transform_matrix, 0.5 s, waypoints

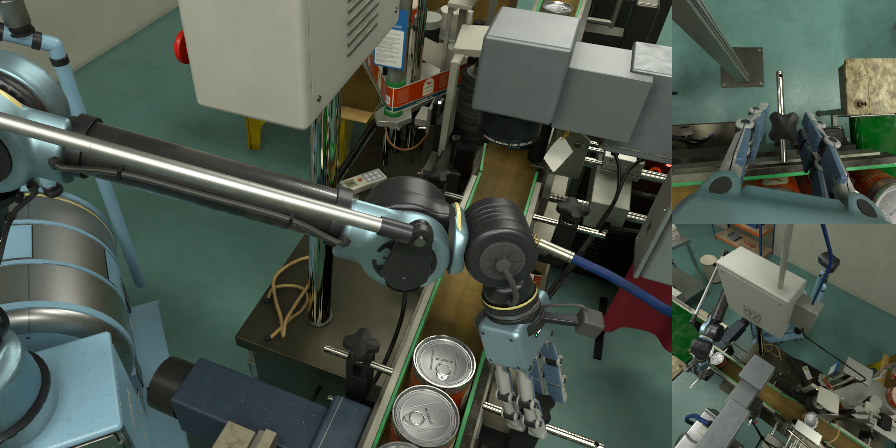R 709 751 885, 35 21 -91, 50 -87 -1, 50. Camera 971 373 1553, -68 27 -68, 37 93 0
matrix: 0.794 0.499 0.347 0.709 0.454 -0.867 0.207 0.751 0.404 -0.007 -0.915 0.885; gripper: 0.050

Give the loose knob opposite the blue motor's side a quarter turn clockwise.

matrix: 0.794 0.499 0.348 0.709 0.454 -0.867 0.208 0.751 0.405 -0.007 -0.914 0.887; gripper: 0.072
